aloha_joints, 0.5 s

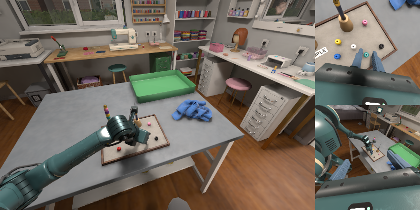R joints 24 66 30 122 -43 88 -44, 295 -256 434, 21 90 -38, 93 -6 37, 110. L joints 31 35 -45 117 -152 82 37, 483 130 55, 54 -16 -83, -28 -96 1, 27. Torso joints 382. Base. Camera 115 12 524, 79 11 -61, 14 -99 0
[0.539, 0.602, -0.786, 2.043, -2.653, 1.438, 0.647, 0.25, 0.416, 1.144, 0.529, 2.122, -0.749, 1.537, -0.766, 1.00, 0.382, 0.000, 0.000, 0.000]

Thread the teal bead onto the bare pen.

[0.504, 0.599, -0.807, 1.998, -2.690, 1.371, 0.642, 0.25, 0.416, 1.143, 0.529, 2.122, -0.749, 1.537, -0.766, 1.00, 0.382, 0.000, 0.000, 0.000]
